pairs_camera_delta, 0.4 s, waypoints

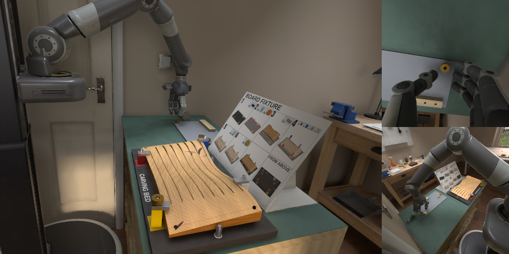R -72 -85 1290, -9 95 31, -40 -32 86, 35, tips 0 -30 176, 30 28 178, 0 28 178, -30 28 178. Base. Camera 407, 9 -94 -32

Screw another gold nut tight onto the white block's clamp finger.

position x=-2 y=+34 z=+11 rotation rx=+0.4 ry=+0.5 rz=-0.2 grip=-1 thumb thumb_x=+0 thumb_y=+0 thumb_z=+0 index index_x=+0 index_y=+0 index_z=+0 middle middle_x=+0 middle_y=+0 middle_z=+0 ring ring_x=+0 ring_y=-1 ring_z=+0 | base forward=+0 left=+0 turn_left=+0.0
